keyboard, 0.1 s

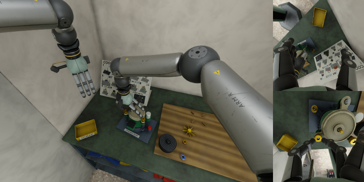R -64 585 426, -1 100 0, 95 1 -31, 16, tips 0 -17 145, 23 103 129, 0 16 147, -23 102 129. L -254 395 444, 0 100 -1, -51 1 86, 126, tips 0 76 145, 23 -74 147, 0 -74 147, -23 -74 147. Base. Head -1 45. Camera 1620, 0 71 70, 100 0 0

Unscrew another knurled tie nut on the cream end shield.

R> e12
